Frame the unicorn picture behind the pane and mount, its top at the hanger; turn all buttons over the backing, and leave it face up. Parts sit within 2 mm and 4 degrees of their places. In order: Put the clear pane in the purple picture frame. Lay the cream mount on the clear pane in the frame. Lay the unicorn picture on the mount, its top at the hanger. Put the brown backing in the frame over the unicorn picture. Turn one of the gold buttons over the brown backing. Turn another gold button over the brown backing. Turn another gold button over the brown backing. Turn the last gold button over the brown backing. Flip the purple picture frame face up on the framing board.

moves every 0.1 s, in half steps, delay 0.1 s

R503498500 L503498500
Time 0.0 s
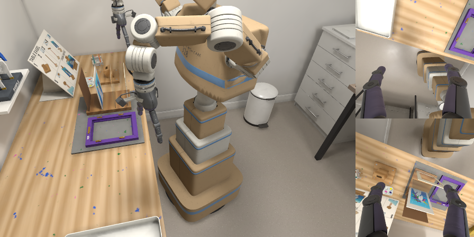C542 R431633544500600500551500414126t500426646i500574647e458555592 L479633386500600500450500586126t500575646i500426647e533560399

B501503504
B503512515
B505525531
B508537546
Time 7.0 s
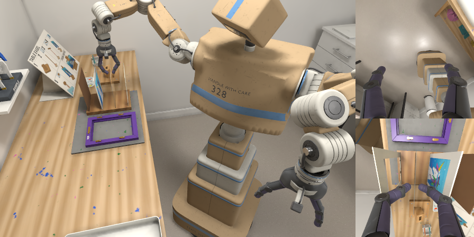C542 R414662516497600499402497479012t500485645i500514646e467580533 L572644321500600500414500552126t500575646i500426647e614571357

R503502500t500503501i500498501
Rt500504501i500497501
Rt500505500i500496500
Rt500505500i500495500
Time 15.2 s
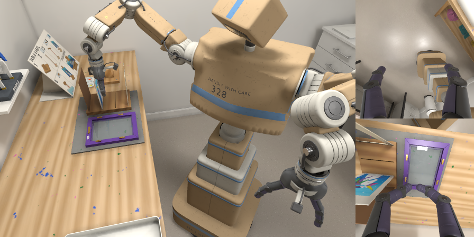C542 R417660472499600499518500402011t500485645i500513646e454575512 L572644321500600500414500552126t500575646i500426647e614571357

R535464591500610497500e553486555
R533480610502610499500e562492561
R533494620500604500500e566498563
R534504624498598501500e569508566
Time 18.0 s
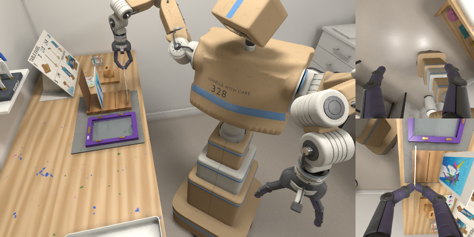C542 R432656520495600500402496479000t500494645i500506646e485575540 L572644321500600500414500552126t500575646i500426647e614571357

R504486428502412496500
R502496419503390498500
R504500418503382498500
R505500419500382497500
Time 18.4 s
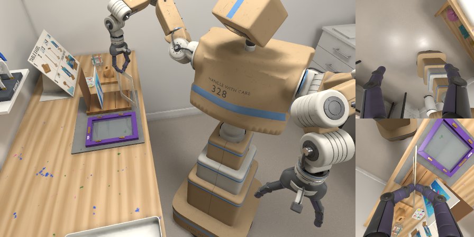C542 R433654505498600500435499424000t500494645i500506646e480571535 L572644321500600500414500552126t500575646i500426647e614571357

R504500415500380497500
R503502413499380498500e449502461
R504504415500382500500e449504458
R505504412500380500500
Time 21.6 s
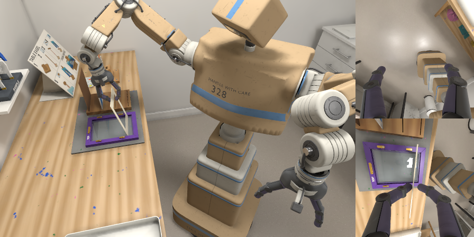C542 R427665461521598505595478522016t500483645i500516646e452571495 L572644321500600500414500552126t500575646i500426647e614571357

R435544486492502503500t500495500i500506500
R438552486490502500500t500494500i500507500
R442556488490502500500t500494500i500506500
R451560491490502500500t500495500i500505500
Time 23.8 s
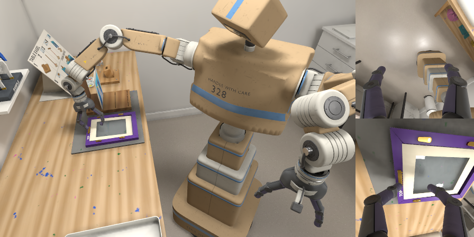C542 R400700455520597487596483523055t500464646i500536646e436601483 L572644321500600500414500552126t500575646i500426647e614571357

R509502498
R509500498
R510500500
hold
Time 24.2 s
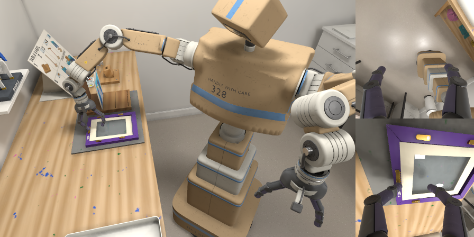C542 R401701455520597487596483523055t500464646i500536646e436601483 L572644321500600500414500552126t500575646i500426647e614571357

hold
R498494501
R494494499
R493492498
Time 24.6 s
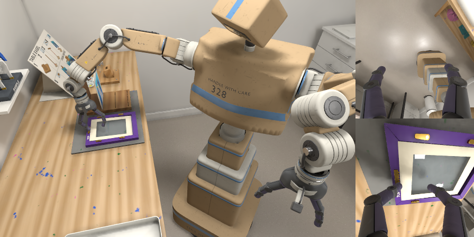C542 R401701455520597487596483523055t500464646i500536646e436601484 L572644321500600500414500552126t500575646i500426647e614571357

R494488499
R496488501
R498488501
hold
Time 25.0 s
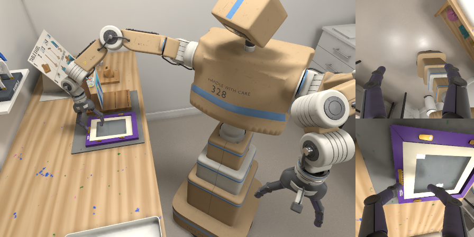C542 R399700454520597487596483523055t500464646i500536646e436601482 L572644321500600500414500552126t500575646i500426647e614571357

R504494502
hold
hold
R513500508500500503500
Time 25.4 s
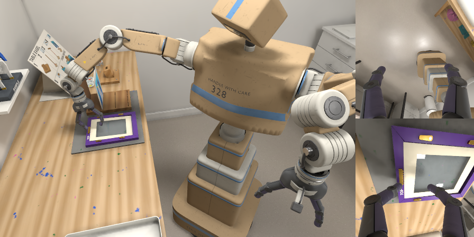C542 R399699454520597487596483523055t500464646i500536646e436601482 L572644321500600500414500552126t500575646i500426647e614571357

R522504513499502506500
R529508516499504506500
R529512516499504506500
R523512511
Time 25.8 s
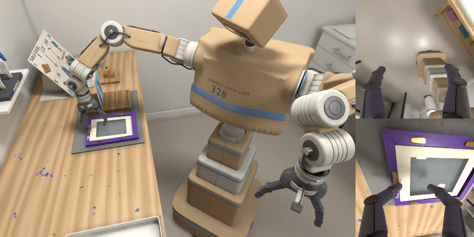C542 R403701457517598486597486522055t500464646i500536646e436599488 L572644321500600500414500552126t500575646i500426647e614571357

R515510507
R511500502
R512492503
R510482503t500499501
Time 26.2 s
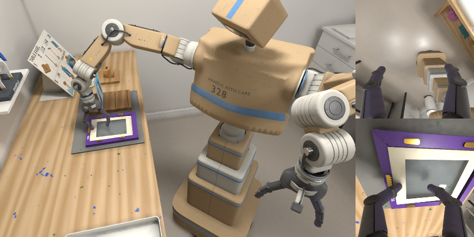C542 R406703458515598486597488521055t500464646i500536646e437599491 L572644321500600500414500552126t500575646i500426647e614571357

R507474502
R504480502
hold
hold
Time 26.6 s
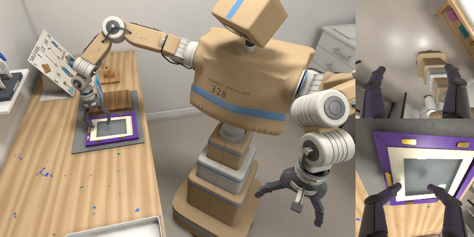C542 R406700458516598486597488521056t500463646i500536646e437597493 L572644321500600500414500552126t500575646i500426647e614571357

hold
hold
R497504500
R493514498
R494516499
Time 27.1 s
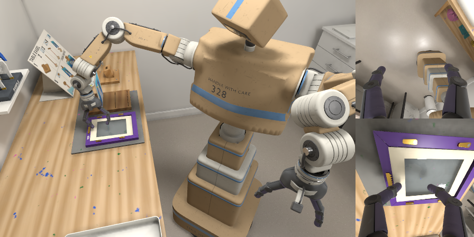C542 R405701458516598486597487521056t500463646i500536646e437598492 L572644321500600500414500552126t500575646i500426647e614571357

R500510500
R503504500
R506504501
R507504502t500499500
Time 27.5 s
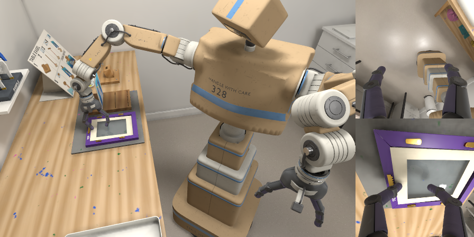C542 R405703457515598486597488521055t500464646i500536646e437599490 L572644321500600500414500552126t500575646i500426647e614571357

R510504503
hold
R512502503
hold
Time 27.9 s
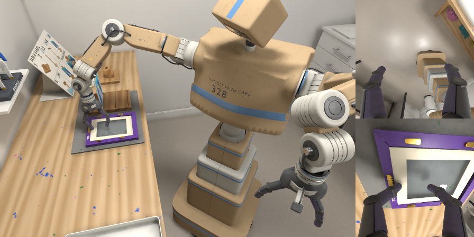C542 R405703458514598486597489521056t500463646i500536646e437599491 L572644321500600500414500552126t500575646i500426647e614571357

hold
R507496502
R507488502t500502501
R506482501
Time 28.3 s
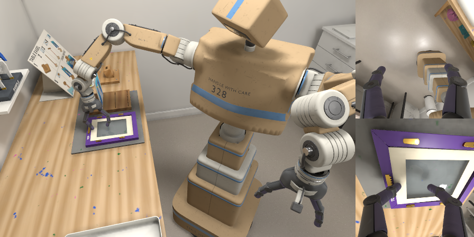C542 R406703458515598486597488521057t500462646i500536646e437599491 L572644321500600500414500552126t500575646i500426647e614571357

R504480502t500501500
R504486502
hold
hold
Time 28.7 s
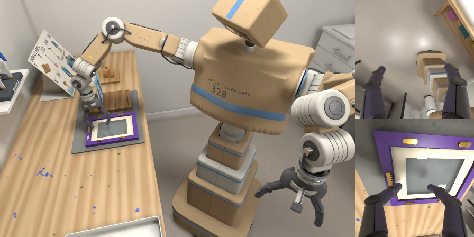C542 R406700458516598486597488521055t500464646i500536646e437598492 L572644321500600500414500552126t500575646i500426647e614571357

hold
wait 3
R504484505503512500500t500512500i500488500
R502470509507530502500
R502446516512558506500t500512500i500488500
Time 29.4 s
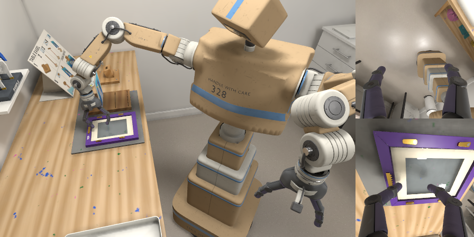C542 R406700458515598486597487519052t500466646i500534646e437597492 L572644321500600500414500552126t500575646i500426647e614571357

R501424522518580507500t500511500i500488500
R502406526520600507500t500505500i500495500
R499398528523610508500t500505500i500495500
R497396530519616506500t500503499i500497499
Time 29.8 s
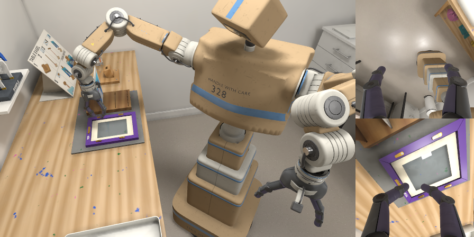C542 R405686462505600491594492466023t500481646i500520647e441591500 L572644321500600500414500552126t500575646i500426647e614571357

R497398530513618501500t500509497i500489496e521456495
R498402534506618498500t500503499i500496499e526448491
R496404538503620498500t500507498i500490497e532442489
R494418546502616499500t500496502i500503503e531450492
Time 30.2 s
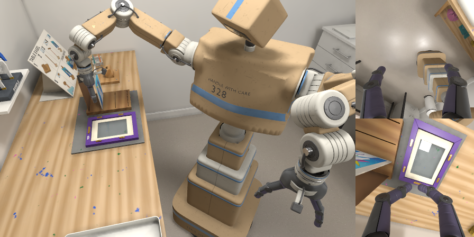C542 R404666468500600499538500407010t500487644i500513644e446581502 L572644321500600500414500552126t500575646i500426647e614571357

R491434562500618500500i500504502e526462498
R484460583500618500500e518480511
R480482604502616499500e509496518
R477500621502614499500e500508520
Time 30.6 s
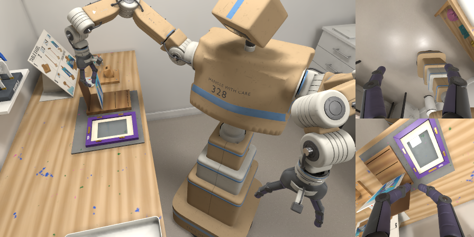C542 R401653481500600499457499410015t500484646i500515646e452573504 L572644321500600500414500552126t500575646i500426647e614571357

R475508625503606498500e493520518
R480510609503586498500e488522507
R486508585503566498500e486522501
R494506549503536500500e489516498
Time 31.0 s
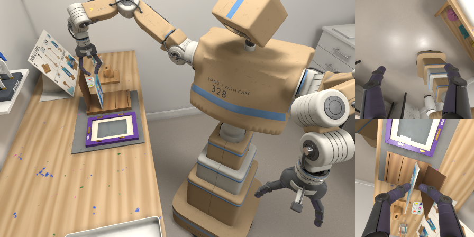C542 R396654505502600499407501463017t500483646i500517646e451576508 L572644321500600500414500552126t500575646i500426647e614571357

R499502523503516500500
hold
hold
R503496500
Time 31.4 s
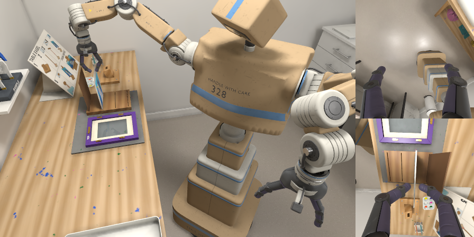C542 R395655511502600500402502480017t500483646i500517646e450578508 L572644321500600500414500552126t500575646i500426647e614571357

hold
hold
hold
hold
R504512502
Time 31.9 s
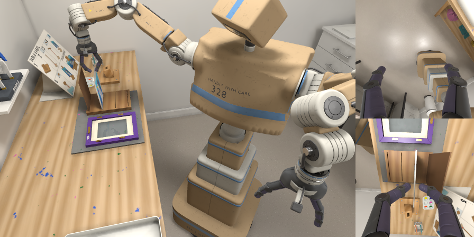C542 R395655511502600501402502479017t500483646i500517646e450578508 L572644321500600500414500552126t500575646i500426647e614571357

R504526502498500501500t500501500
R504534502t500505498i500494498
R504530502t500505500i500496500
R503518500t500505500i500496500
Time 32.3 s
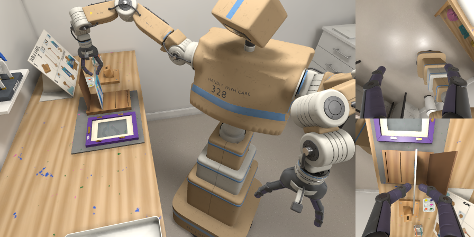C542 R395661512502600500402502479012t500486645i500514646e450581511 L572644321500600500414500552126t500575646i500426647e614571357

Rt500503501i500497501
Rt500504500i500496500
Rt500505500i500496500
Rt500505500i500495500
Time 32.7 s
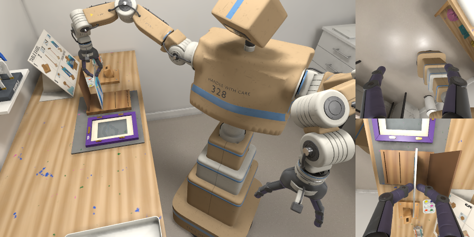C542 R394663511502600500402502479003t500491646i500510646e449582512 L572644321500600500414500552126t500575646i500426647e614571357

R504496502t500504500
R504486502t500508496i500487494
R503476500t500516490i500474485
R503464500t500523485i500465476
